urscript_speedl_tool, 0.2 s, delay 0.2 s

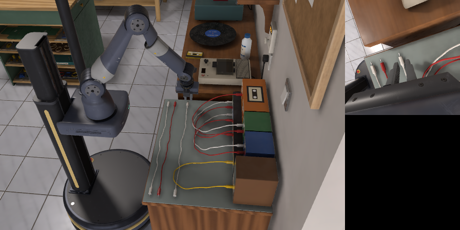R 31 1092 1309, 5 95 30, 99 0 -16, 18. Base. Camera 1154, -3 68 73, 100 5 0

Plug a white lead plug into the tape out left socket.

speedl(in_tool([0.001, -0.001, -0.002, -0.01, -0.02, 0.00]), a=5)
rq_move(214)
set_base([0.000, 0.000, 0.00])
